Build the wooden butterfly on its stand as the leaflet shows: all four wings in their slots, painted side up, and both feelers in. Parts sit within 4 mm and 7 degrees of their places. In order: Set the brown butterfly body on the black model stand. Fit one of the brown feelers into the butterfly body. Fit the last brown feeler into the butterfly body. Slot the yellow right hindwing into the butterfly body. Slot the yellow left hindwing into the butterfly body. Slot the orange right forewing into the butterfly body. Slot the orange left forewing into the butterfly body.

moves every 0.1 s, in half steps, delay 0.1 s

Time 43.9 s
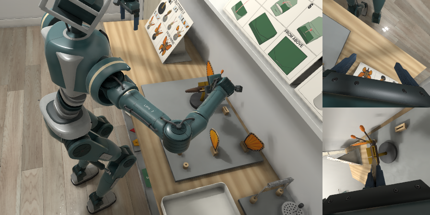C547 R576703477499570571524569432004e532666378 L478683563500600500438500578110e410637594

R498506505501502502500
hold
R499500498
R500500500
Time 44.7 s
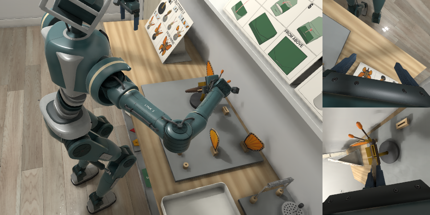C547 R574706480499569572523570433004e532666378 L478683563500600500438500578110e410637594

R499508507
R499508507
R497510508
R495510509
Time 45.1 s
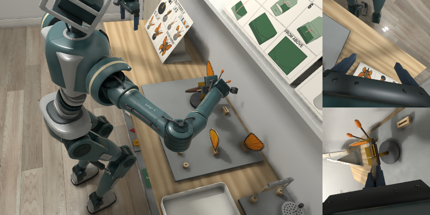C547 R574708482499569572523570433004e533666379 L478683563500600500438500578110e410637594

R498510510
R500508509500498500500
R500506504
R499504503
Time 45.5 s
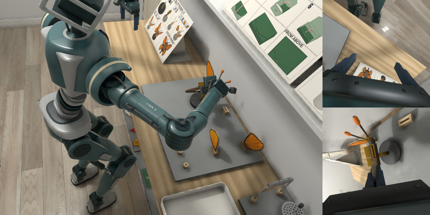C547 R574709483498569572524570433004e534666380 L478683563500600500438500578110e410637594

R500502500505500502500
R501500497508500503500
R503500496505500502500
R502500499
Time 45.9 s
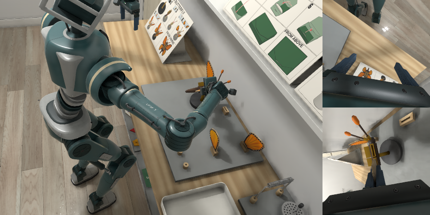C547 R574710483497566575523573436004e533666380 L478683563500600500438500578110e410637594

hold
hold
R500500500500500500531
hold
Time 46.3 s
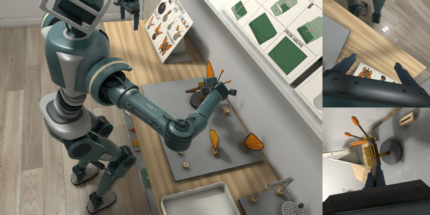C547 R574710483497566575523573436009e533666380 L478683563500600500438500578110e410637594

hold
hold
hold
hold
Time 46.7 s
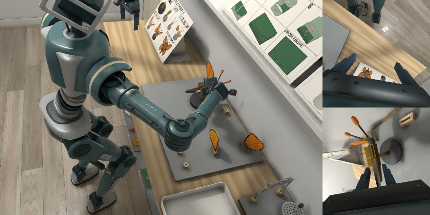C547 R574710483497566575523573436035e533666380 L478683563500600500438500578110e410637594

R501492493
R505478478
R512464464498502501500
R516456455495504504500
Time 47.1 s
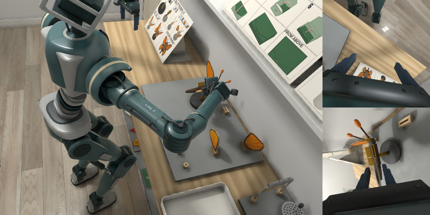C547 R575705479498567574522573435035e531666377 L478683563500600500438500578110e410637594

R517456450483514510500
R514466445467528520500
R512472439456540525500
R512476435451546523500
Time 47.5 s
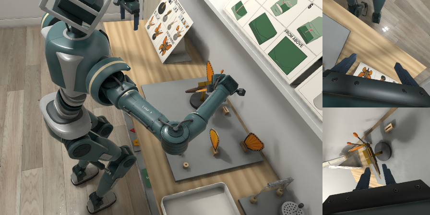C547 R578698468500578563504563422035e530666376 L478683563500600500438500578110e410637594

R511484433451550518500
R509490430452552516500e509482514
R510498427454554510500e508482512
R511504429454556506500e510488511
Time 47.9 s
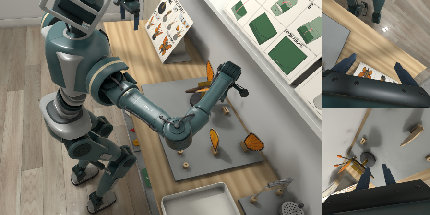C547 R580694453506595531465531412035e532663378 L478683563500600500438500578110e410637594

R509514430454558501500e508490512
R509522430454558497500
R510530431456556492500
R509540434457556487500
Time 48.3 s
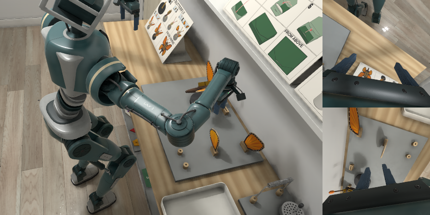C547 R582699436513599490426503433035e534661380 L478683563500600500438500578110e410637594

R508548441459554484500
R506556451462550480500
R504556467470538483500
R501548484482522489500
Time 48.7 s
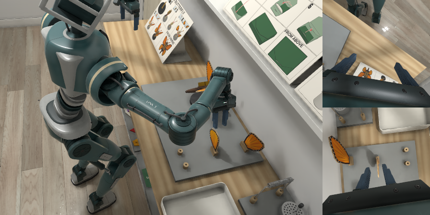C547 R584710425515590459407499464035e536662383 L478683563500600500438500578110e410637594

R499532494490510493500
R499514498
hold
hold
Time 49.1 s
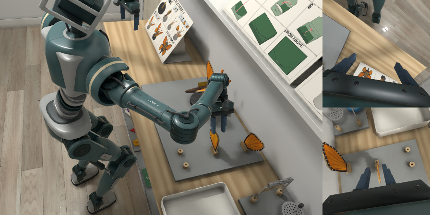C547 R584715424516587454405500468035e537662384 L478683563500600500438500578110e410637594

R500518504
R500536509502502499500
R501548506
R500552504
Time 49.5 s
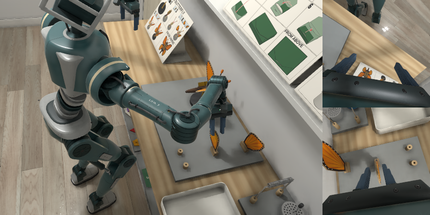C547 R584720426516588455405501469035e538662385 L478683563500600500438500578110e410637594

R499552503
R500548500
R502538499
R500528500
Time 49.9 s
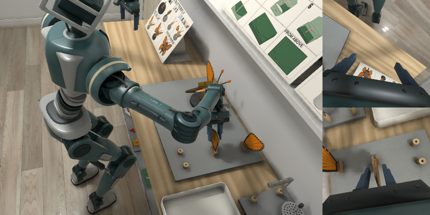C547 R584732426516588455405501469035e539665387 L478683563500600500438500578110e410637594

R500514500
R500504500
hold
R500500500502500499466
hold
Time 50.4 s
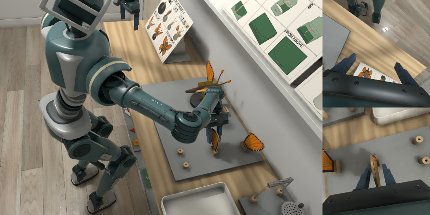C547 R584734426516588455405501469035e539665387 L478683563500600500438500578110e410637594

hold
hold
hold
hold
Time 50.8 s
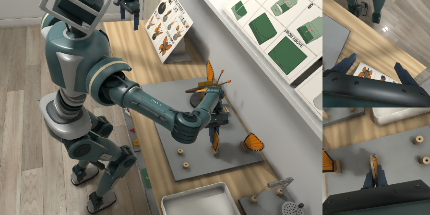C547 R583734426516588455405501469004e539665387 L478683563500600500438500578110e410637594

hold
hold
hold
R501494502
R501488502
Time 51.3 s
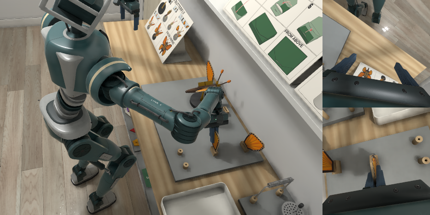C547 R583733426515588455405501469004e539665387 L478683563500600500438500578110e410637594

R503482501500500500500e498488501
R502476499
R501470502
R500472500
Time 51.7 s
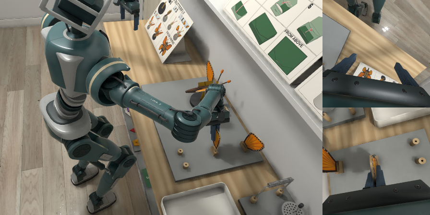C547 R584729426515588455405501469004e539663387 L478683563500600500438500578110e410637594

R500482500
hold
R500500500
hold
hold
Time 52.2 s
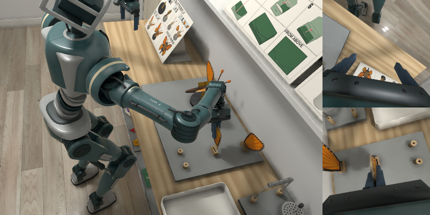C547 R584726426516588455405501469004e538663386 L478683563500600500438500578110e410637594

hold
R483494517496490502500
R464488532495478503500
R441480548492470506500
R421474557491464509500
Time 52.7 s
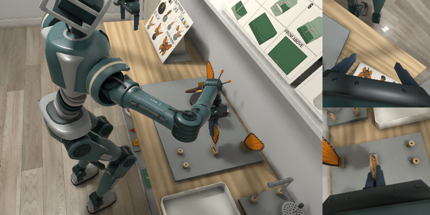C547 R578724430519587455409499459004e539662388 L478683563500600500438500578110e410637594

R410470566488460508500
R408468572486458509500
R413468578485458509500e537466580
R421468586483456510500e536440607
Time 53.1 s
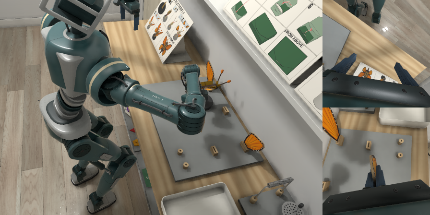C547 R559718446528584454426489434004e546657399 L478683563500600500438500578110e410637594

R430464597481454511500e527416633
R442462602479454512500e508410644
R459462610477452513500e488412649
R476464615475450512500e474428642
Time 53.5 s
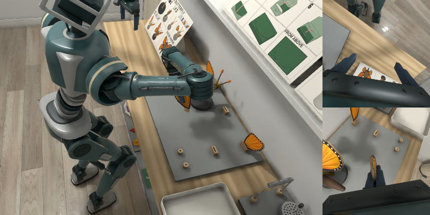C547 R545710467538579453455472415004e548639430 L478683563500600500438500578110e410637594

R499466617473452513500e461442629
R519468617473452513500e461468611
R540472614472452511500e470494591
R557480608472452511500e475510580
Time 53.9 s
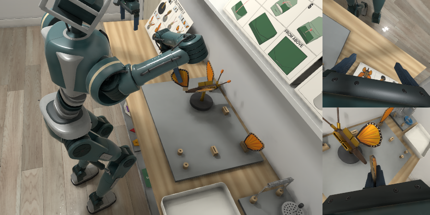C547 R546703489547574452486453413004e543631450 L478683563500600500438500578110e410637594

R568490590469456510500
R573500567471458509500
R556514529478470506500
R531522496490484502500
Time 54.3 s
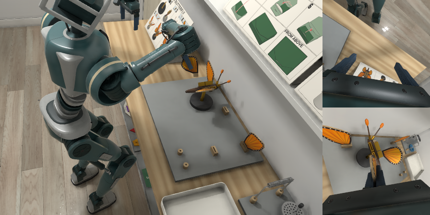C547 R561701509558567453520433428004e539636466 L478683564500600500438500578110e410637594

R515516489
R506506493498498501500
hold
R500500500500500500500
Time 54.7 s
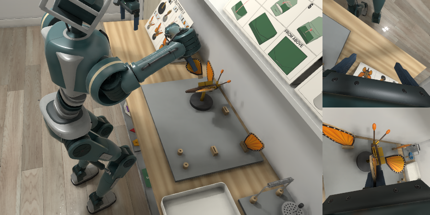C547 R563704508559566454524431432004e540637465 L478683563500600500438500578110e410637594

R500502500
R503508492
R505514487
R506512489
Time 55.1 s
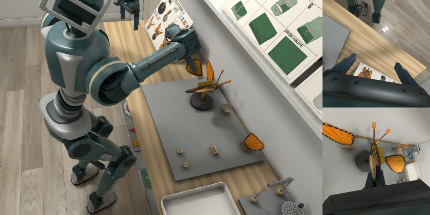C547 R564705507559566454524431432004e540637464 L478683563500600500438500578110e410637594

R505508491
R503508492
R503508492
R503510492
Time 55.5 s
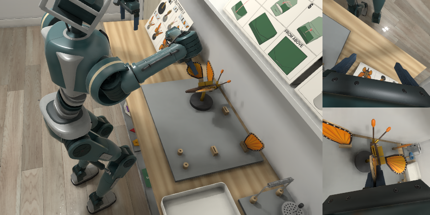C547 R565707504559566454524431432004e541638462 L478683563500600500438500578110e410637594

R503512492
R505512491
R504508494497502499500
R503506496
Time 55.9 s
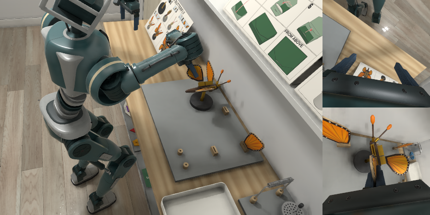C547 R565710503559566454524431432004e542639462 L478683563500600500438500578110e410637594

R502504499497502499500
R500502500495500498500
R498502501492500497500
hold
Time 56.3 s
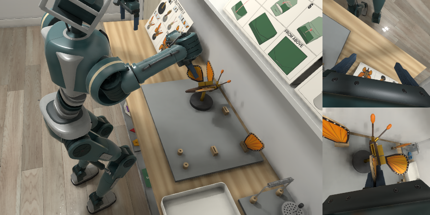C547 R565710503560563451522428434004e542639463 L478683563500600500438500578110e410637594

hold
hold
hold
R501500502500500500531
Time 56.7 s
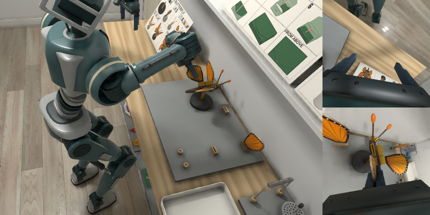C547 R565710503560562450522427435004e541640464 L478683563500600500438500578110e410637594

hold
R500500500
hold
hold
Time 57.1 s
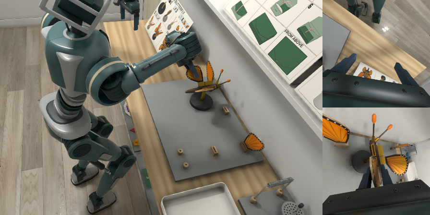C547 R565710503560562450522427435029e541640465 L478683563500600500438500578110e410637594

hold
R499498503
R494484516
R489466534
R487450552503500492500
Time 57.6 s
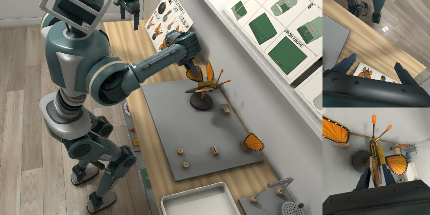C547 R565708505560562450521427435035e539639467 L478683563500600500438500578110e410637594

R493446565507500481500
R512454578521504468500
R530464583537512461500
R538482568553518467500
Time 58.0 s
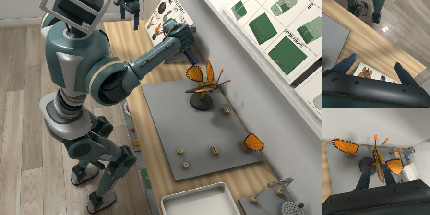C547 R565698518567557453511430429035e534637474 L478683563500600500438500578110e410637594

R539496550567522478500
R540504534571526491500
R540510525571530500500
R539516517569532510500
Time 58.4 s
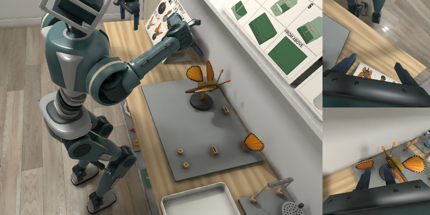C547 R573696530571563469486468406035e534639475 L478683563500600500438500578110e410637594

R538518511566534518500e534510455
R536520501558538526500
R532522498554542530500
R532526492547546535500
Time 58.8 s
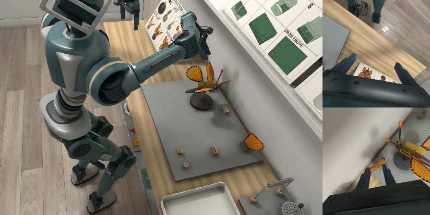C547 R582700532553584489457515411035e543644463 L478683563500600500438500578110e410637594

R530526488542548542500
R526526486536548545500
R523526483530550546500
R518526481522550547500
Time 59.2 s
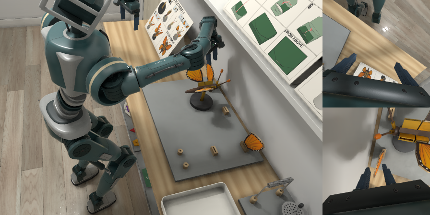C547 R588705530527596501426521436035e547650459 L478683563500600500438500578110e410637594

R512524483517544545500
R506526493512532530500
R501526497505518515500
R500516500501508506500
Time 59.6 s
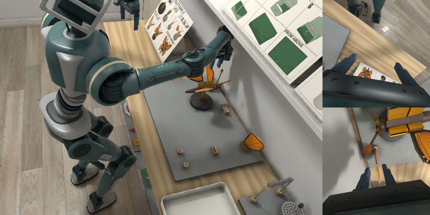C547 R591711527498599511406502466035e548657459 L478683563500600500438500578110e410637594

R500506500501502502500
hold
hold
R500522500499500498500
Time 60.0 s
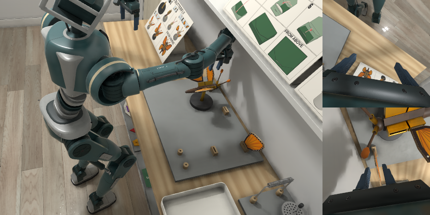C547 R590713527495599512405499469035e548659459 L478683563500600500438500578110e410637594

R501544502500500496500
R500558500
R500560500
R500550500
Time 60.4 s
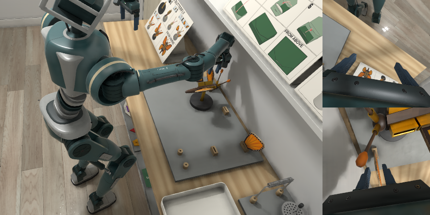C547 R590723527497599512405501469035e549664458 L478683563500600500438500578110e410637594

R501534502
R500518500
R500506500
hold
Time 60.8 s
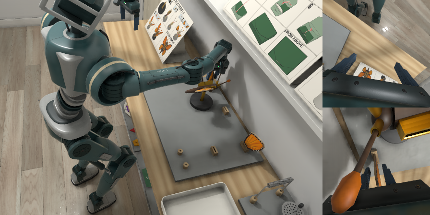C547 R590729527497599512405501469035e549666459 L478683563500600500438500578110e410637594

R500500500500500500466
hold
R500500500
hold
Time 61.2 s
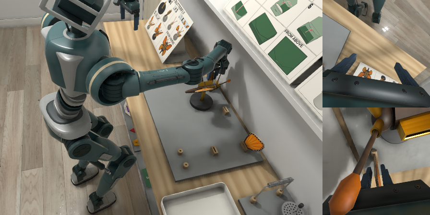C547 R590729527497599512405501469017e549666459 L478683563500600500438500578110e410637594

hold
hold
R501498502
R501494502
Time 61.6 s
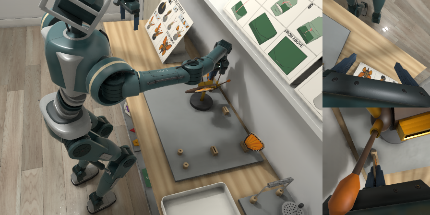C547 R590729527497599512405501469004e549666459 L478683563500600500438500578110e410637594

R501488502
R501480502
R500474500
R502472499
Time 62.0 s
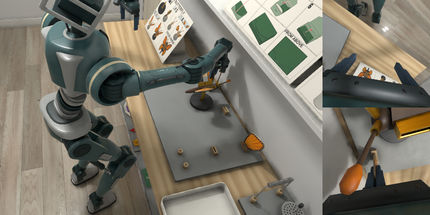C547 R590726527497599512405501469004e549664459 L478683563500600500438500578110e410637594

R502474499
R500484500
hold
R500500500
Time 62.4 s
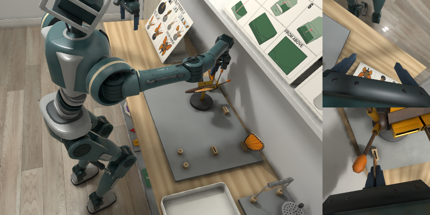C547 R590722527497599512405501469004e549663458 L478683563500600500438500578110e410637594

hold
R499496498
R496482495501496497500
R492464493505486496500
R491456491509466491500
R491456491514446487500
